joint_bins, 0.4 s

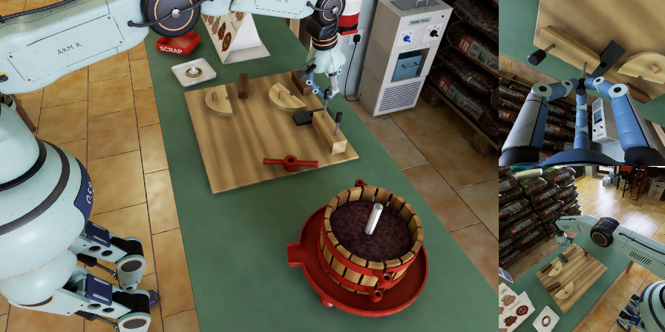R joints -8 68 36 -3 61 -80, 730 104 894, 18 0 -98, 1 100 0, 11, tips 0 -14 146, 11 6 147, -11 6 146. Torso joints 302. Base. Camera 310 -616 1491, 17 65 -74, 96 -29 -3

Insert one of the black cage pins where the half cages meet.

130 107 127 128 149 128 0 128 128 128 128 128 128 128 128 128 128 128 128 128
